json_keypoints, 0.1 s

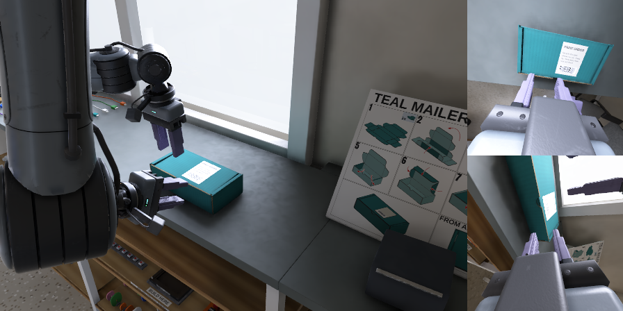R 273 -80 78, 92 -2 -40, 40 -1 92, 32. L 346 16 125, 8 -1 -100, -2 -100 0, 44. Base. Camera -153 -593 565, 66 54 -52, 63 -78 -2
{"right": {"points": [163.5, -77.0, 126.2, 263.1, -79.4, 54.4, 283.8, -79.9, 101.9]}, "left": {"points": [336.8, 16.9, 244.3, 345.8, -15.7, 124.9, 347.1, 48.0, 124.6]}, "base": [0.0, 0.0, 0.000]}

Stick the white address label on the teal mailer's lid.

{"right": {"points": [152.3, -110.0, 151.0, 244.1, -112.7, 66.3, 275.1, -113.1, 128.6]}, "left": {"points": [320.8, 59.5, 262.3, 337.0, 24.6, 143.4, 338.5, 94.3, 143.7]}}
